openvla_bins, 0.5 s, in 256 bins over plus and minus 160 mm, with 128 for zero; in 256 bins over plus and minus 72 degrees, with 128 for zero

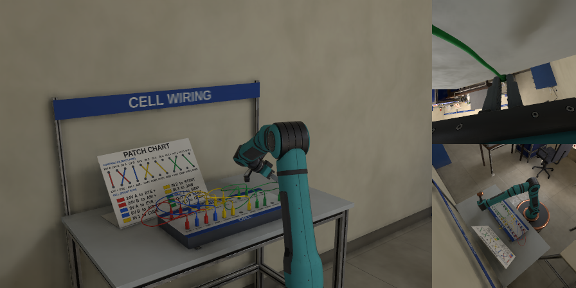R 298 173 1957, 75 53 38, -31 -23 92, 11. Camera 694, -2 -97 -24

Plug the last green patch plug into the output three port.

102 52 75 120 130 181 0
